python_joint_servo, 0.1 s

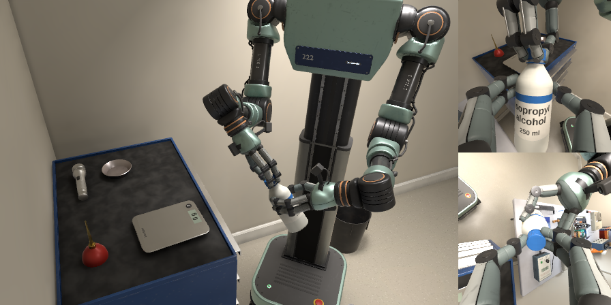R joints 21 -5 104 -143 109 149, 528 -61 222, 15 64 -75, 59 55 59, 19, tips 0 -18 144, 12 17 146, -12 19 146. L joints 25 -6 76 61 -96 4, 537 -24 184, -5 -91 -41, -99 9 -8, 48, tips 0 32 145, 12 -32 146, -12 -33 146. Torso joints 939. Camera 1272 130 808, -77 -32 -55, -38 92 1
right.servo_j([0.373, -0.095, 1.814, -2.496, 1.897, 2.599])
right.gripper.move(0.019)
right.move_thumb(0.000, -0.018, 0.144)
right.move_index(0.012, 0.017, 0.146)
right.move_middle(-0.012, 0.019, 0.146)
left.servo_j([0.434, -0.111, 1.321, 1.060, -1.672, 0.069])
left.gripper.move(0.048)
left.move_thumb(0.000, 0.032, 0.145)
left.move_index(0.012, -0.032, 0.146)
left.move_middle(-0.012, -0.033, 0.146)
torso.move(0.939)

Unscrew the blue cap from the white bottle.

right.servo_j([0.373, -0.094, 1.804, -2.490, 1.894, 2.549])
right.gripper.move(0.004)
right.move_thumb(0.000, 0.002, 0.135)
right.move_index(0.012, 0.000, 0.139)
right.move_middle(-0.012, -0.001, 0.137)
left.servo_j([0.435, -0.112, 1.321, 1.060, -1.672, 0.071])
left.gripper.move(0.033)
left.move_thumb(0.000, -0.002, 0.131)
left.move_index(0.012, -0.005, 0.138)
left.move_middle(-0.012, -0.005, 0.138)
